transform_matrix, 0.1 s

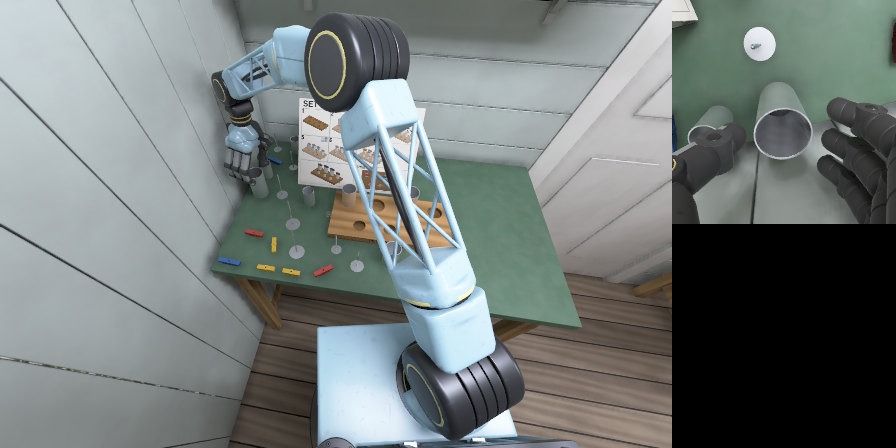R 715 449 94, -7 5 -100, -86 50 8, 68, tips 0 -46 176, 30 46 178, 0 45 178, -30 45 178. Base. Camera 13 200 745, 58 -3 -82, -5 -100 0
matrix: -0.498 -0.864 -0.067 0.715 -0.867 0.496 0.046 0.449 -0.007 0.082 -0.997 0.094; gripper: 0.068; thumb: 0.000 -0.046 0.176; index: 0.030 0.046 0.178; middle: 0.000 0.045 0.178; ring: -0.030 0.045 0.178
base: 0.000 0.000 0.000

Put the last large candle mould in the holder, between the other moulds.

matrix: -0.499 -0.864 -0.066 0.716 -0.867 0.496 0.047 0.448 -0.008 0.081 -0.997 0.075; gripper: 0.060; thumb: 0.000 -0.041 0.176; index: 0.030 0.040 0.178; middle: 0.000 0.039 0.178; ring: -0.030 0.039 0.178
